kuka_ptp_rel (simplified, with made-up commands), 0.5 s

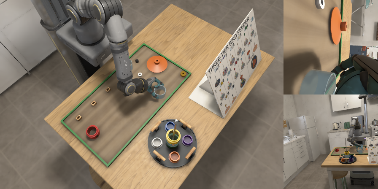R joints 3 53 -17 106 -94 -65 -28, 486 18 42, 60 21 -77, -33 94 0, 44, tips 12 1 105, 13 78 106, 6 36 62. Torso joints 558. Base. Camera 811 -401 1001, -35 32 -88, 76 65 -7

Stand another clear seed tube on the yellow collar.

PTP_REL {A1 -0.28, A2 0.07, A3 -0.26, A4 -0.02, A5 0.18, A6 -0.15, A7 0.01}
GRIP(21.5)
SET_thumb({thumb_x 1.0, thumb_y 10.1, thumb_z -0.1})
SET_index({index_x 0.5, index_y -10.1, index_z -0.1})
SET_middle({middle_x 0.0, middle_y 0.1, middle_z -1.3})
